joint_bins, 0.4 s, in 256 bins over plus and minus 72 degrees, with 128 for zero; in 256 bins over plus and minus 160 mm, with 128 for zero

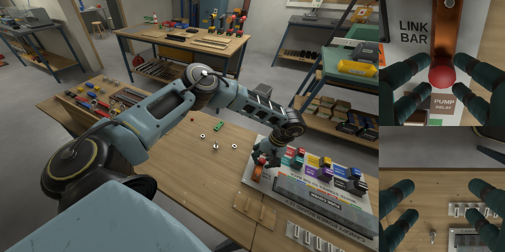R joints 64 103 -58 127 -81 92 100, 331 -401 1068, 0 0 -100, -28 96 0, 54, tips 18 -35 131, 19 35 131, -19 35 131, -19 -35 131. L joints 96 14 -117 72 -76 68 163, 538 71 932, 1 1 -100, -34 94 1, 22, tips 19 19 131, 19 -19 131, -19 -19 131, -19 19 131. Torso joints 755. Base. Head 46 46. Camera 109 56 1456, 48 50 -72, 72 -69 0

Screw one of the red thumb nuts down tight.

128 128 128 128 128 128 128 124 128 128 128 128 128 128 128 128 128 128 128 128 128 128 128 128 128 128 128 27 128 123 128 128 132 128 128 132 128 128 124 128 128 128 128 128 128 128
